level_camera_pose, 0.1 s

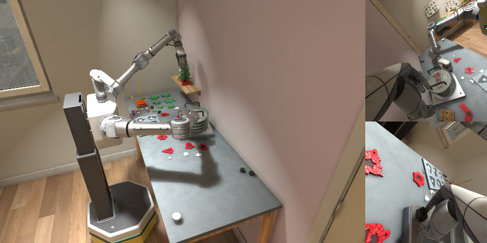R -26 985 1450, 17 93 33, -88 0 47, 18, tips 15 28 134, 16 77 136, 6 47 80, -11 43 71. L -37 588 1811, 1 100 0, -38 0 93, 38, tips 14 -24 134, 25 -78 136, 7 -78 136, -11 -78 131. Base. Camera 1845, -2 52 85, 100 3 0
R494746613517593533412500547018t500500500i500500500m500500500r500500500 L491647703501600500462500593038t500500500i500500500m500500500r500500500 B500500500

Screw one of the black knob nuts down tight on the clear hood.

R490746614518593533412500547017t500499500i500496499 Lt500499499r500501500
